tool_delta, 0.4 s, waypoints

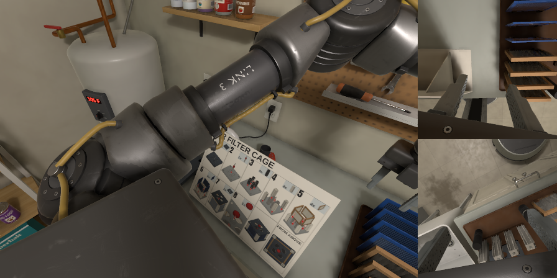R 464 346 -230, 0 100 0, -59 0 81, 110. L 407 391 234, 0 100 0, 56 0 -83, 56. Base. Head 54 43. Camera 1584, 0 69 73, 100 0 0

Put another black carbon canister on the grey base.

R501500500 L500501500500500500500 B500500361 E499500
